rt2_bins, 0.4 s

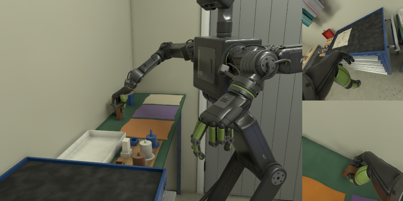R 428 -404 56, 6 11 -99, 85 -53 -1, 20, tips 15 28 124, 24 63 125, 6 64 125, -10 40 61, -21 40 55. L 331 528 238, 1 0 -100, -99 -17 -1, 64, tips 15 -7 125, 24 -86 125, 6 -86 125, -10 -40 66, -22 -39 60. Base. Camera 620 1065 532, -24 -93 -28, -97 26 -2

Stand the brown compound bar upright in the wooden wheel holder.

0 127 129 149 128 128 128 241 128 128 128 128 128 128 128 128 128 128 129 126 128 128 127 128 128 128 128 128 128 84 128 128 128 128 128 128 128 128 128 128 128 128 128 128 128 128 128 128
